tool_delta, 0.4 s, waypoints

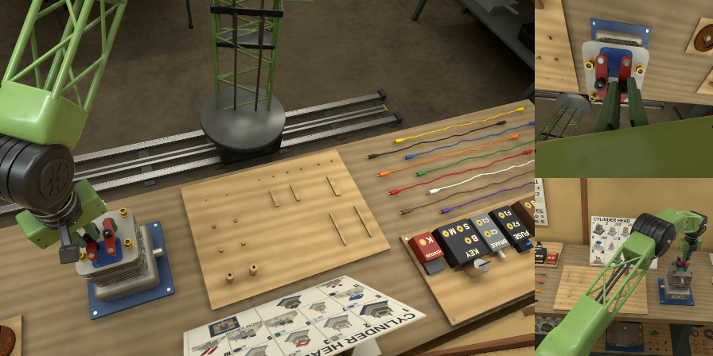R -281 632 239, 0 100 0, -76 0 -66, 13. Base. Camera 864, 8 85 53, 100 -9 0

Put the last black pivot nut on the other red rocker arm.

R500499501500500577487 B500500500
